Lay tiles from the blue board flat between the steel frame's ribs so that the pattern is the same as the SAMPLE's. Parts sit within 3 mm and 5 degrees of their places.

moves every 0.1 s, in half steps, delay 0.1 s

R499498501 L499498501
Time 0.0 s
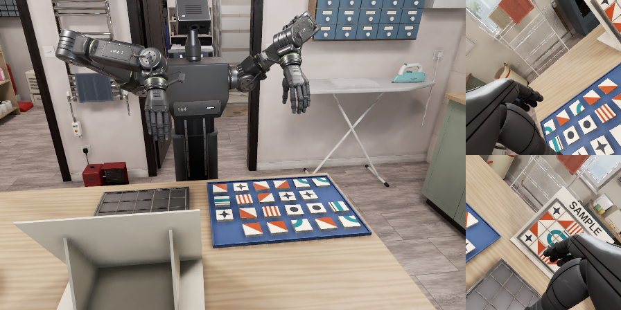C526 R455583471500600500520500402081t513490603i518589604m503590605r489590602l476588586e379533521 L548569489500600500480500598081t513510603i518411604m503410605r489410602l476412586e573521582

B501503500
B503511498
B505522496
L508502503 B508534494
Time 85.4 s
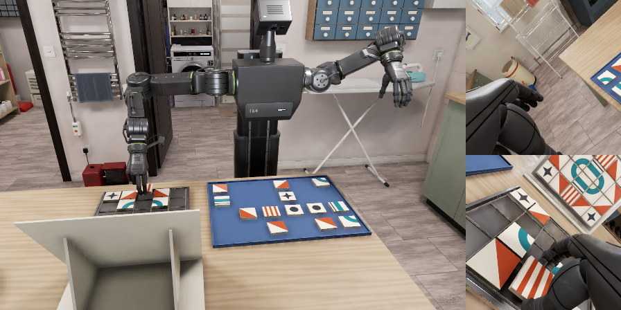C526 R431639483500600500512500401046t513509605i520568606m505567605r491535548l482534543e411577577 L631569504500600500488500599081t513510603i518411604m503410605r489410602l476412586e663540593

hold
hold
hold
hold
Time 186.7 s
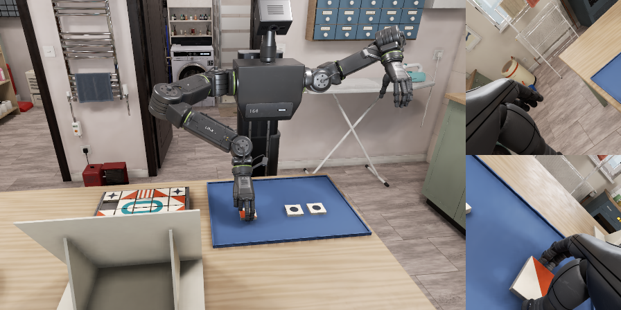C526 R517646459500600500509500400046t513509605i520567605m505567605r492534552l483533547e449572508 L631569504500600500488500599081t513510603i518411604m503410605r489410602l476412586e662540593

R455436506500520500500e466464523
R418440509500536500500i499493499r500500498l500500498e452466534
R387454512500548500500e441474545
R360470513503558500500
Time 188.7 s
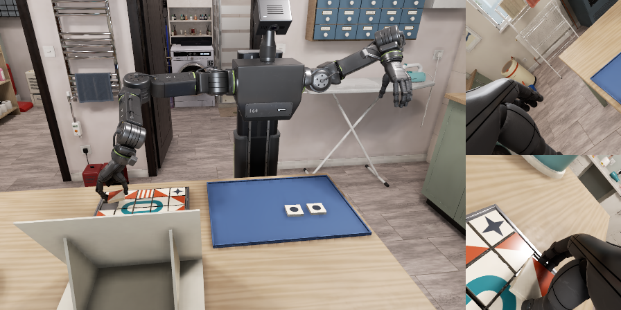C526 R411635467513599503403514478046t513509605i520567606m505567605r492536547l482535543e418570544 L630569504500600500488500599081t513510603i518411604m503410605r489410602l476412586e662540593

hold
hold
hold
R499498501
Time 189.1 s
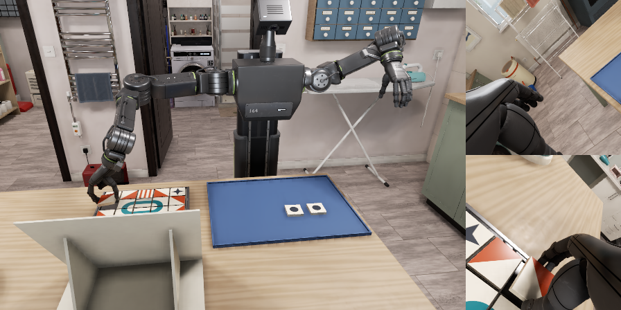C526 R405639467514599502402514488046t513509605i520567606m505567605r492536547l482535543e418571543 L630569504500600500488500599081t513510603i518411604m503410605r489410602l476412586e662540593

hold
hold
R500512503
R500524503
R500528503
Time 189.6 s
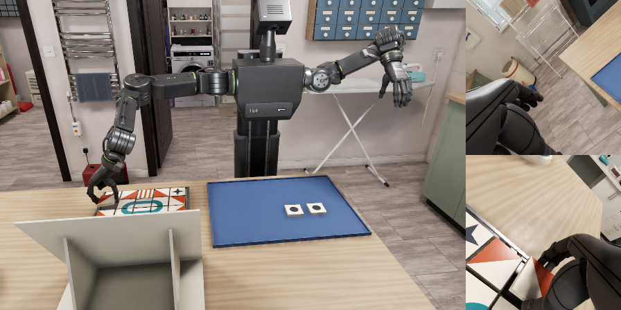C526 R404640467514599502402514488046t513509605i520567606m505567605r492536547l482535543e418571543 L631569504500600500488500599081t513510603i518411604m503410605r489410602l476412586e662540593

R499522501
R500512503
R500504503
hold
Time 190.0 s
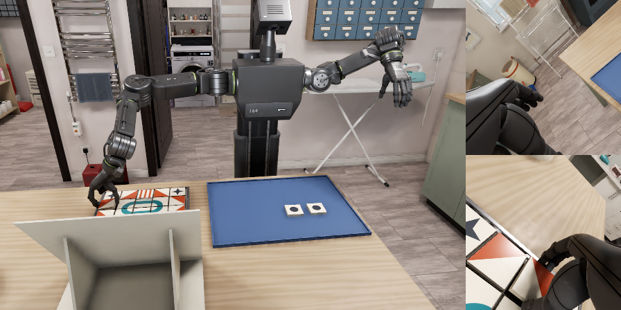C526 R404643467514599502402514488046t513509605i520566605m505567605r492536547l482535543e419572542 L631569504500600500488500599081t513510603i518411604m503410605r489410602l476412586e662540593

hold
R499502501t500510499i500496499m500496499
Rt500503500i500499500m500499500
Rt500499500i500501500m500501500
Rt500499500i500502500m500502500
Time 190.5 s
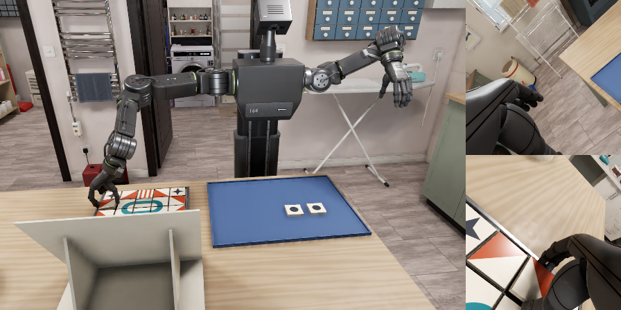C526 R404643467514599502402514488046t512508605i520566605m505567605r492536547l482535543e419572542 L631569504500600500488500599081t513510603i518411604m503410605r489410602l476412586e662540593

R500492503t500499500i500503500m500503500
R499480501500498500500t500499500i500504500m500504500
R501452496500486500500t500495500i500509500m500508500r500500501l500500501
R503426489499472501500t500493500i500512500m500510500r500498503l501498502
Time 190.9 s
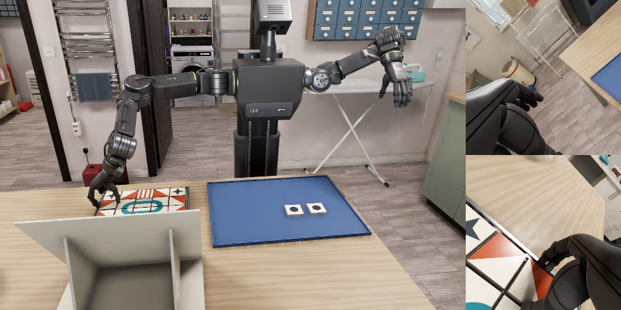C526 R404643467513599502402514488051t512506605i520568605m505569605r492536547l482535543e418572542 L631569504500600500488500599081t513510603i518411604m503410605r489410602l476412586e662540593

R507408482499452504500i500509500r500499505l500498505
R510400473496436507500t500497500r500499503l500499503
R510400467497424508500r500500502l500500502
R510400465494418509500r500500502l500500501
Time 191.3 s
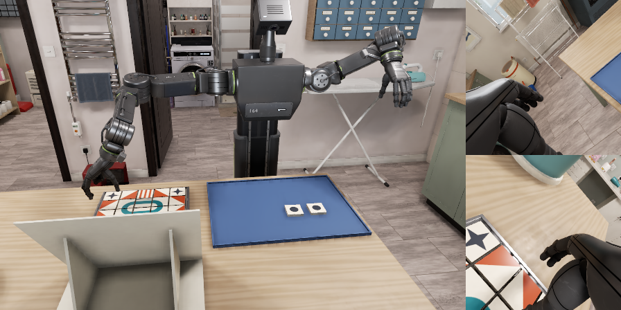C526 R405630465511599504406512467067t512499605i520579605m505579605r492534551l482533547e417570546 L631569504500600500488500599081t513510603i518411604m503410605r489410602l476412586e662540593

R510400467494416509500
R508404472493416507500l500500501
R510424479493418504500r500500502l501500501
R507448484493418504500l501500501
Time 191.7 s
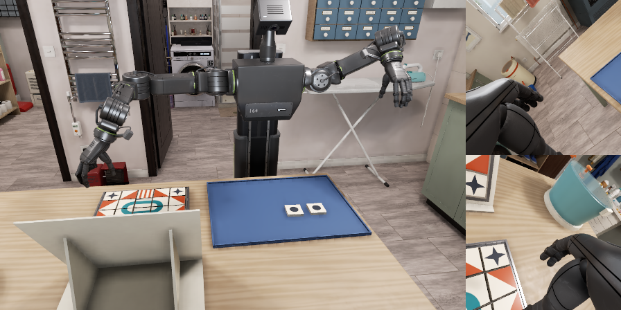C526 R406612458504600505435506425068t512499605i520579605m505579605r492534553l481533548e415569551 L631569504500600500488500599081t513510603i518411604m503410605r489410602l476412586e662540593

R507472490494418503500r500500502l501500501
R504486496493418501500l500500502
R504494501494416500500r500500501
R503496508494416500500
